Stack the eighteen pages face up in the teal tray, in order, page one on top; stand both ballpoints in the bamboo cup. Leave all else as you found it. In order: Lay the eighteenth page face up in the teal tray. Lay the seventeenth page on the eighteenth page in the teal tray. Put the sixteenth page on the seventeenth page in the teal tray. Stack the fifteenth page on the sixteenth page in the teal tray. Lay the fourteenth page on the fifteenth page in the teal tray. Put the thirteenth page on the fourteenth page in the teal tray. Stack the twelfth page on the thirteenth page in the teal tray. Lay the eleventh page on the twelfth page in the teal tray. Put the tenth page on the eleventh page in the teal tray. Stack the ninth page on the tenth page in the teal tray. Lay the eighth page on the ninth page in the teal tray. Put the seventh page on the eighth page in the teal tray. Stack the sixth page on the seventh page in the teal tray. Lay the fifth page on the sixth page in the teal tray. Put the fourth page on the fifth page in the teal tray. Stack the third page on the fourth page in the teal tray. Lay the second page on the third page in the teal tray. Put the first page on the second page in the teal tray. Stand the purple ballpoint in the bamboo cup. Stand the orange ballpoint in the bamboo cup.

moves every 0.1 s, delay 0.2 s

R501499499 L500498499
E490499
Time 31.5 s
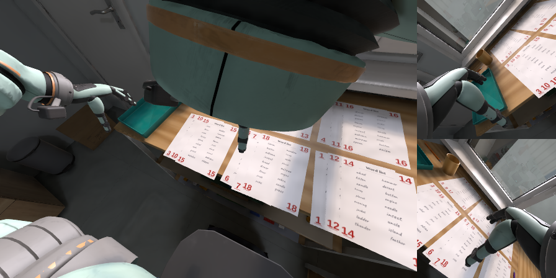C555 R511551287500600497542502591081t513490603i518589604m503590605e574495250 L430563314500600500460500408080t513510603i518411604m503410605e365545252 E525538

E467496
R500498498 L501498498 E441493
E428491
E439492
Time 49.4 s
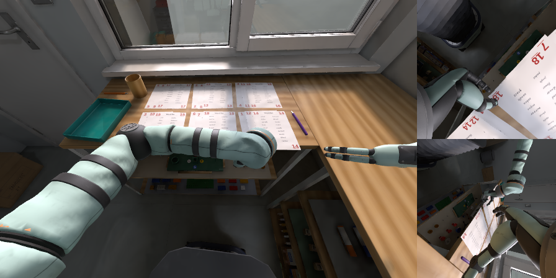C553 R589581293506582557401500510081t513469589i518610589m503611591e631570203 L522611317504550587502413550010t513477605i513445605m505463562e452571298 E506536

L499496502500501500500t500495500i501505500
L499493499t500495500
L499493499t500495500i501505500
L499494499t499495500i500505500e501502500
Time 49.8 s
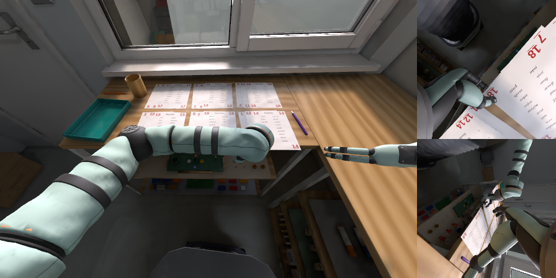C553 R589581292506582557401500510081t513469589i518610589m503611591e631570203 L522612321504550586503414550002t513471605i513449605m505463562e452572297 E506536

L499495500t499495500i500505500
L499496500t500494500i501505500
L499495500t500493499i501506499
L499496500i501507498
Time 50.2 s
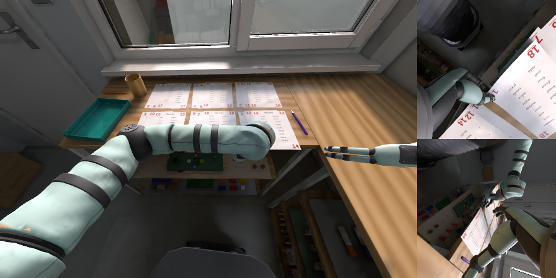C553 R589581292506582557401500510081t513469589i518610589m503611591e631569203 L522610321504550586503414550000t513466605i514454606m505463562e452571297 E506536

L499496500t500492498i501507498
L499494501i501508497m500500498
L499489502m500500497
L500478503t500492497
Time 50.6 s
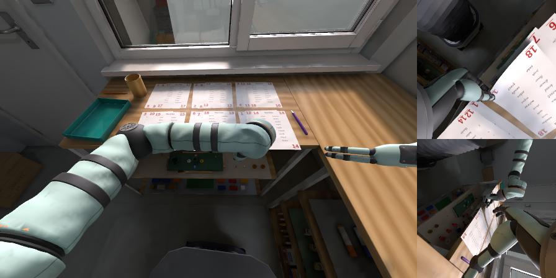C553 R589581292506582557401500510081t513469589i518610589m503611591e631569203 L522609322504550586503413550000t513464606i514456606m505463562e452570298 E506536

L500466504m500500497
L499460506
L499457509t500492498
L500454512
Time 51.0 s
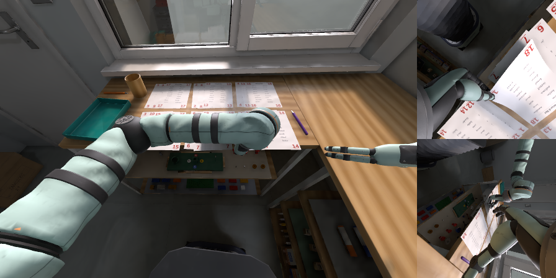C553 R589581292506582557401500510081t513469589i518610589m503611591e631569203 L522600323504550586503413550000t513464605i514456606m505463559e452564299 E506536

L500453514e505473502
L500452514e506474500
L500452514
L499452514
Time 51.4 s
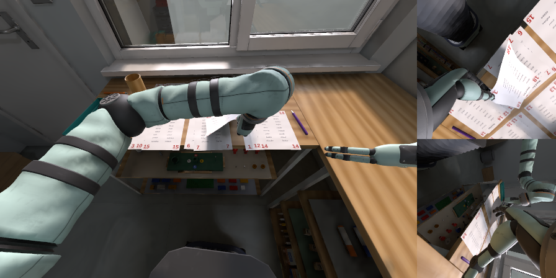C553 R589581292506582557401500510081t513469589i518610589m503611591e631569203 L523581329504550586503414550000t513463605i514455606m505463558e453551301 E506536

L499453513
L500456510
L499462508
L499473505
